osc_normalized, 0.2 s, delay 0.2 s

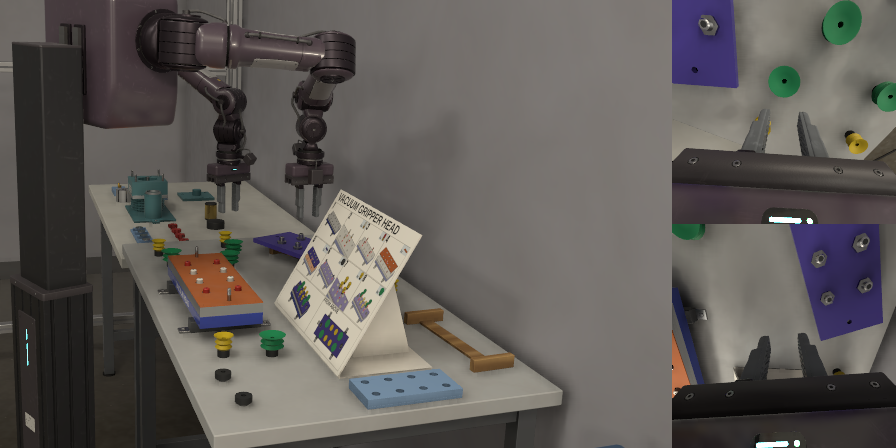R 487 -151 174, -1 0 -100, 96 -27 0, 32. L 467 147 132, 0 0 -100, -100 3 0, 32. Base. Camera -891 -1681 640, 68 70 -23, 73 -69 4

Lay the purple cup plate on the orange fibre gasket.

[-0.003, 0.003, 0.002, 0.000, 0.000, 0.000, 0.43, -0.004, 0.002, 0.004, 0.000, 0.000, 0.000, 0.42, 0.020, -0.001, 0.008]
